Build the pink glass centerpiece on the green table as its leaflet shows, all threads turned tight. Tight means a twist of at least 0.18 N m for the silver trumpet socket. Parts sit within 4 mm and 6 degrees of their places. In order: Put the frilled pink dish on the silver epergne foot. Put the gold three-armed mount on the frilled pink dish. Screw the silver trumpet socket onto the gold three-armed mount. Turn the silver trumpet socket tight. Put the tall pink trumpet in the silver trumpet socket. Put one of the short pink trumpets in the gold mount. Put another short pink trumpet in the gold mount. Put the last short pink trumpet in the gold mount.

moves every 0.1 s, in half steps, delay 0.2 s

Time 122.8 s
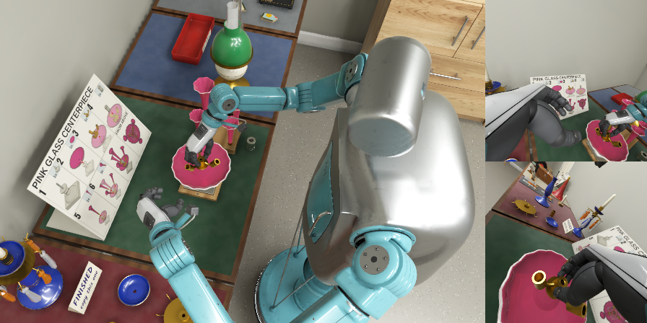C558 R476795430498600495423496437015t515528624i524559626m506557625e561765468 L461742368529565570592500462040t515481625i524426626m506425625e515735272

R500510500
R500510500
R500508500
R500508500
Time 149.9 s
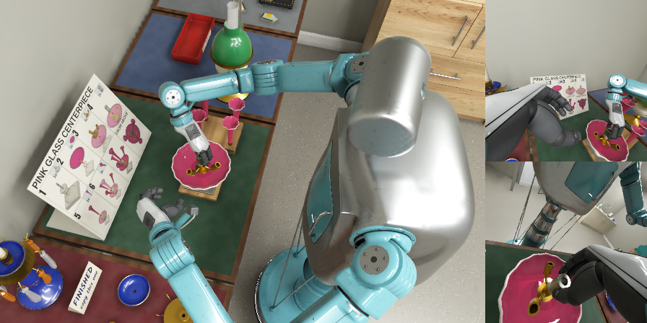C558 R477790430503600501556499417025t516526625i524565625m507565626e526740465 L461742368529565570592500462040t515481625i524426626m506425625e515735272

R499502502500582500500t500510498i499498499m500497499
R499502502500598500500t502515497i499497499m499497498
R500500500500602500500i499496498m499496498
R500500500499600502500i499495499m499495498
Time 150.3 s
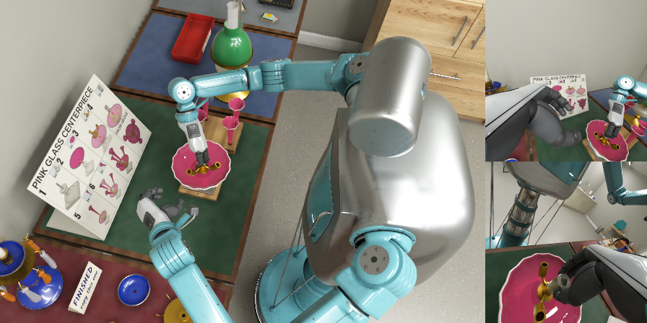C558 R477791430503600501518500402023t514526624i524564625m507564626e532744470 L461742368529565570592500462040t515481625i524426626m506425625e515735272

R502500501499600502500m500495498
R502500499498602499500
R501500498498602499500
R501500498500600500500e545536488
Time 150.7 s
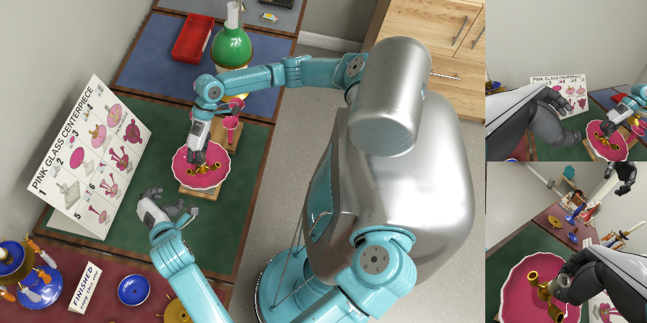C558 R477791430502600499447500415021t514527624i524564626m506564625e549750480 L461742368529565570592500462040t515481625i524426626m506425625e515735272

R502500499500600500500
R501502496500602500500
R501502496500602500500t504511497i499494498
R501500498500602500500
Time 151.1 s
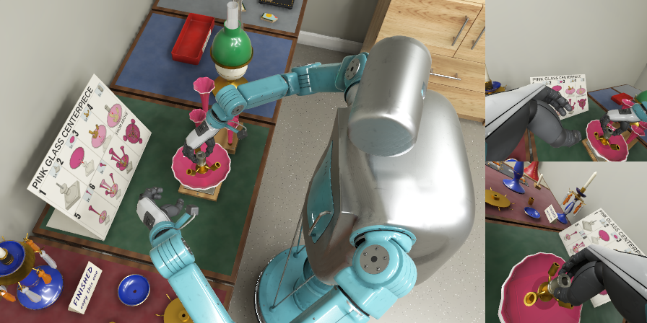C558 R477791430501600497404500472021t514528624i524564626m506564625e558756479 L461742368529565570592500462040t515481625i524426626m506425625e515735272

R501500498500602500500
R501500496502602501500
R501500496502602499500
R501500496501590498500
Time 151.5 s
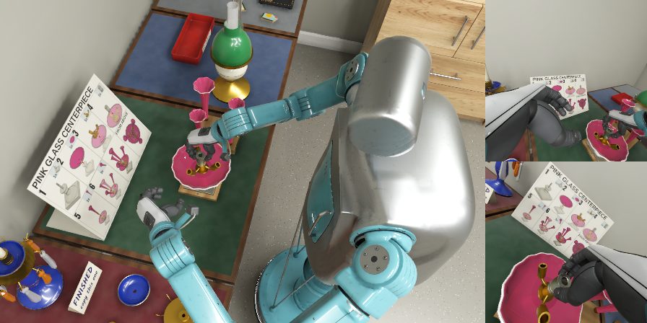C558 R477791430498600497410499544021t515527624i524564625m506564625e558767463 L462742368529565570592500462040t515481625i524426626m506425625e515735272

R499500496501570498500
R499500496501538498500t502505499i500497499m500497499
R499500496501504498500t500499500i500501500m500501500
R499500496501464498500e510500536
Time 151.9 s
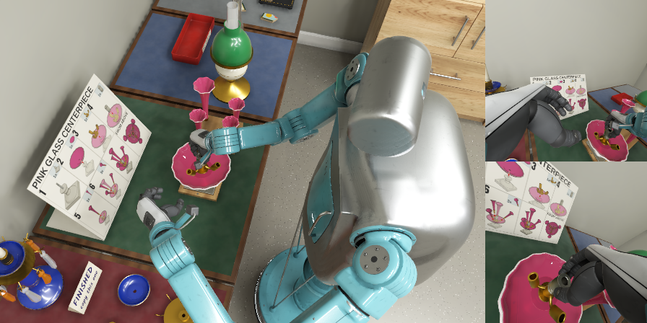C558 R477791430496600498450500586021t515528624i524564625m506564625e551770444 L462742368529565570592500462040t515481625i524426626m506425625e515735272

R499500498502424499500t500498500i500502500m500502500
R501502498501402498500t500498500i500502500m500502500
R502500501501396498500t500498500i500503500
R502500501501394498500i500502500e529464602
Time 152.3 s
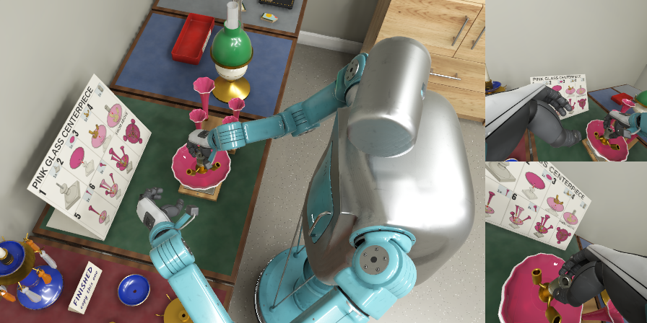C558 R477791430497600498429499571025t515526624i524565625m506566626e553770451 L461743368529565570592500462040t515481625i524426626m506425625e515735272

R500502500500394500500m500501500
R500502500498396499500t500501500i500501500
R499500502499396498500t500501500
R499500502499396498500
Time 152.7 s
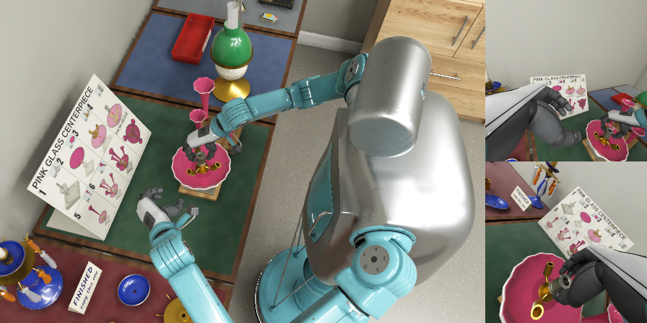C558 R477791429499600498400499492029t515524624i524568625m506568626e559763471 L461742368529565570592500462040t515481625i524426626m506425625e515735272

R497500503498396499500
R497500503498396499500
R498500501498396499500
R498500499500394500500
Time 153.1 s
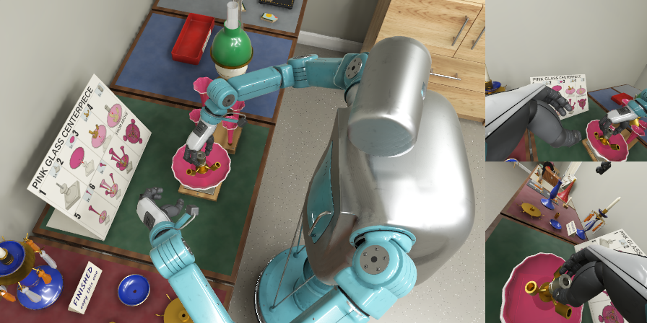C558 R477791430502600498433500426029t515525624i524569626m506568626e555751482 L462742368529565570592500462040t515481625i524426626m506425625e515735272

R499498498500394500500
R499498498500394500500
R501500498500396500500i500499500m500498500
R501498498500408500500i500494500m500494500
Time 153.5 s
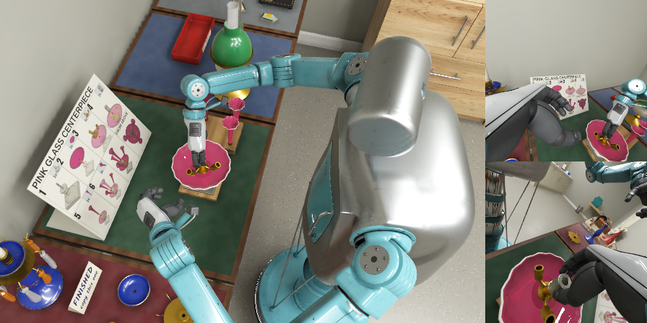C558 R477791430503600500503500400029t515525624i524569626m506568626e540746477 L461742368529565570592500462040t515481625i524426626m506425625e515735272

R500498500501428498500
R500500500502456499500i500494500m500494500
R500502500502482501500i500494500m500494500
Rt500504499i499498499m500498499
